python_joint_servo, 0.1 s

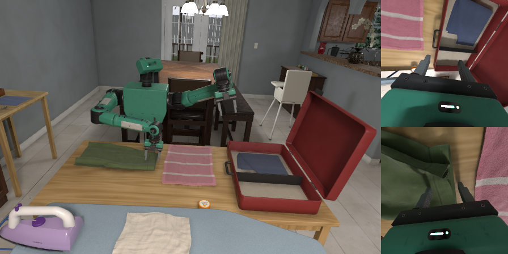R joints 92 -1 -94 78 91 -92 78, 571 115 825, 1 -10 -100, 1 100 -10, 67. L joints 137 55 -113 73 92 -109 11, 604 542 1172, 14 27 -95, -3 96 27, 71. Torso joints 487. Base. Camera 1878 300 1633, -91 3 -41, 0 100 6
right.servo_j([1.600, -0.012, -1.640, 1.354, 1.583, -1.598, 1.370])
right.gripper.move(0.067)
left.servo_j([2.392, 0.958, -1.969, 1.283, 1.602, -1.904, 0.194])
left.gripper.move(0.071)
torso.move(0.487)
base.move(0.000, 0.000, 0.000)

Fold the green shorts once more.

right.servo_j([1.597, -0.013, -1.641, 1.353, 1.581, -1.596, 1.370])
